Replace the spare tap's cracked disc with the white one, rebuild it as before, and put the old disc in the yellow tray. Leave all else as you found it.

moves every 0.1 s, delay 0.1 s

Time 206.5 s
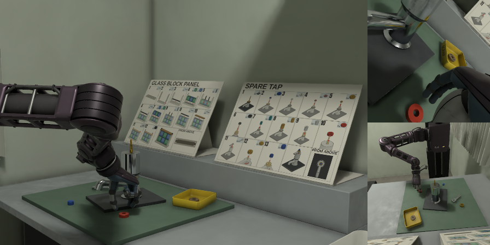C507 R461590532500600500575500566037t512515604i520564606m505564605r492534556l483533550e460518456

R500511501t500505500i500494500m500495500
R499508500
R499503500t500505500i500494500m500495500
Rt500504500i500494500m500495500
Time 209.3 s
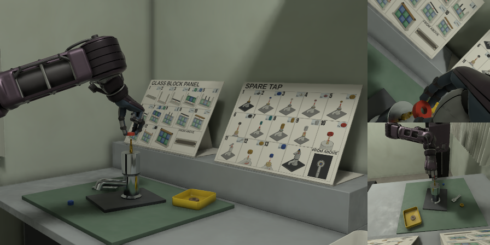C507 R461544571499600499575501566021t513522605i521555606m505555605r491535547l482535543e456493488

hold
hold
R499502501
R499504501
R498509501
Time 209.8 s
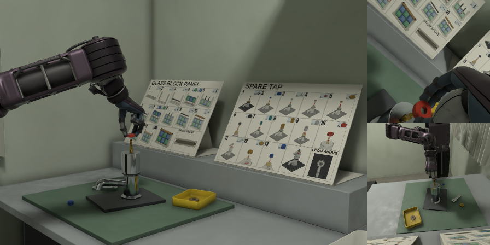C507 R461545571500600500575500566021t513522605i521555606m505555605r491535547l482535543e456493489

R498514500
R499517500
R499518500
R499516500
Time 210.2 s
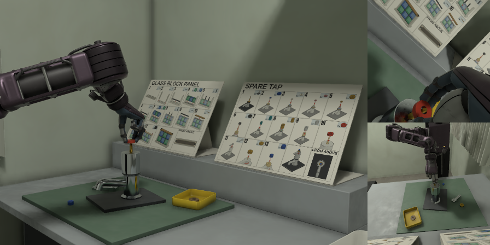C507 R461551571500600499575501566021t513522605i521555606m505555605r491535547l482535543e457496490

R498513500t501510497i499494498m500495498r500501500
R498508500t500503499i500498499m500498499
R498504500t500499500i500501500m500501500r500499500
Rt500497500i500503500m500503500r500499500
